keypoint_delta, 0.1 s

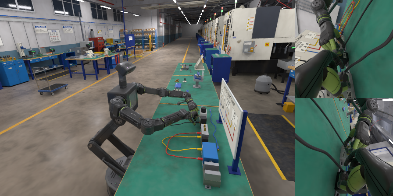R 365 705 1223, 59 80 5, 24 -24 94, 10, tips 18 29 107, 18 65 108, 6 43 73, -10 41 64, -22 39 58. L 395 703 1318, 48 80 -34, 26 25 94, 8, tips 19 -30 107, 19 -62 108, 6 -45 63, -10 -43 56, -22 -42 51. Base. Camera 743, -2 36 93, 100 5 0

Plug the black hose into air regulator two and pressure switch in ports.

R499499501498502508495504499t500500499i500499500m500500501r500500502l500500501 L495501500496500496499502505t500500500i499499500m500501504r500502504l500501503 B500500500
